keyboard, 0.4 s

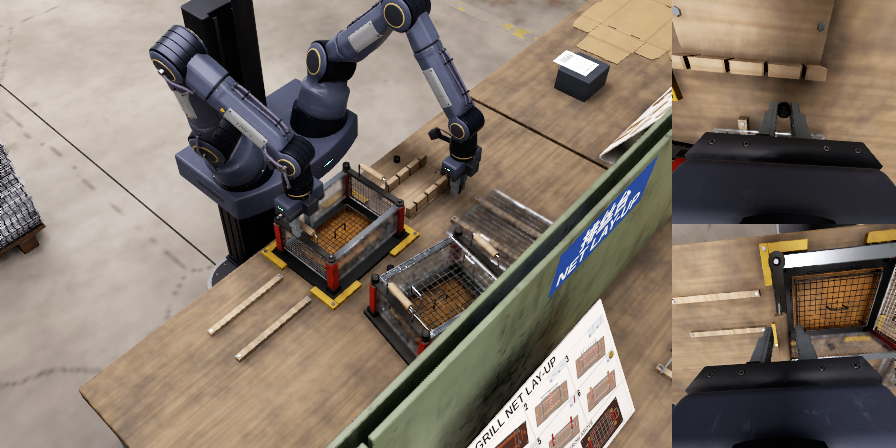R -124 1257 1113, 0 100 0, 70 0 72, 30. L 275 1385 1353, 0 100 0, 70 0 71, 18. Base. Camera 1430, -3 75 66, 100 4 0

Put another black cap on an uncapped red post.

R> d18 r44 w31 z20 L> a48 r61 s39 x18
